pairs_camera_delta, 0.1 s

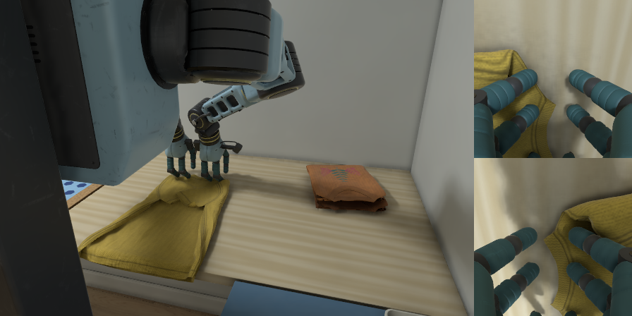R -59 48 1055, 12 74 66, -28 66 -69, 26, tips 19 -21 131, 19 21 131, -19 21 131, -19 -21 131. L -164 36 1087, 12 74 66, 27 -67 69, 26, tips 19 21 131, 19 -21 131, -19 -21 131, -19 21 131. Base. Camera 465, -2 -93 -38

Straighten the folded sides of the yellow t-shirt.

R: position x=+4 y=-4 z=+12 rotation rx=+0.2 ry=+0.0 rz=+0.0 grip=+1 thumb thumb_x=+0 thumb_y=+0 thumb_z=+0 index index_x=+0 index_y=+1 index_z=+0 middle middle_x=+0 middle_y=+0 middle_z=+0 ring ring_x=+0 ring_y=+0 ring_z=+0 | L: position x=+4 y=-4 z=+11 rotation rx=+0.1 ry=+0.0 rz=+0.1 grip=+1 thumb thumb_x=+0 thumb_y=+0 thumb_z=+0 index index_x=+0 index_y=+0 index_z=+0 middle middle_x=+0 middle_y=+0 middle_z=+0 ring ring_x=+0 ring_y=+0 ring_z=+0 | base forward=+0 left=+0 turn_left=+0.0
